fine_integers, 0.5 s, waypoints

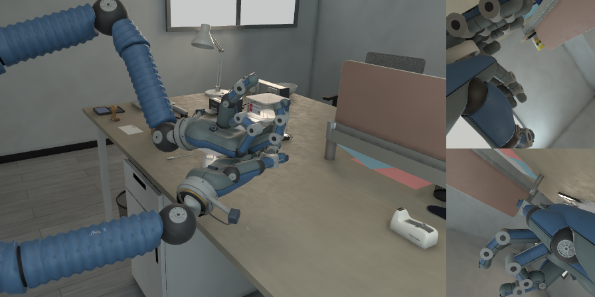R 835 333 352, 16 48 86, 26 82 -51, 45, tips 92 165 119, 46 229 154, 7 245 162, -31 231 155. L 862 329 403, 52 -21 83, -79 24 56, 64, tips 27 -30 198, 41 -120 200, 11 -120 199, -18 -64 107. Camera 968 -557 625, -21 91 -37, 97 23 2
83525,33324,35240,-5296,929,-3006,4550,9213,16540,11851,4644,22864,15443,750,24497,16214,-3068,23119,15513,86150,32887,40328,5363,3352,12199,6379,2650,-3009,19797,4149,-11971,20002,1105,-11985,19949,-1835,-6434,10654

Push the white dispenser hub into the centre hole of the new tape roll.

83724,33350,37026,-5497,1344,-2702,4402,9194,16515,11885,4637,22861,15444,752,24171,16562,-3075,22767,15917,86086,33892,37753,5138,2514,12278,6328,2661,-3043,19795,4249,-11971,19902,1100,-12016,19951,-1834,-6444,10636
